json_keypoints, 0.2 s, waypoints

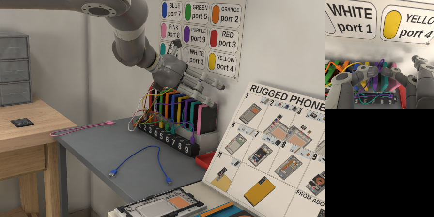R 759 -256 196, 80 -32 -51, -35 -94 4, 4, tips 0 -15 158, 30 95 177, 0 12 160, -30 95 176. Base. Camera -263 -810 473, 80 53 -29, 56 -83 4
{"arm": {"points": [663.6, -217.4, 257.8, 763.3, -244.8, 195.7, 754.8, -267.4, 196.8], "thumb": [0.0, -15.2, 158.4], "index": [30.3, 94.6, 176.6], "middle": [0.0, 12.3, 160.3], "ring": [-30.3, 94.8, 175.9]}, "base": [0.0, 0.0, 0.000]}

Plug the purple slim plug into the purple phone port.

{"arm": {"points": [668.7, -218.0, 251.7, 767.7, -247.2, 189.7, 760.7, -265.9, 190.5], "thumb": [0.0, -3.4, 151.0], "index": [30.3, 95.1, 176.1], "middle": [0.0, -5.6, 149.3], "ring": [-30.3, 94.9, 175.8]}}
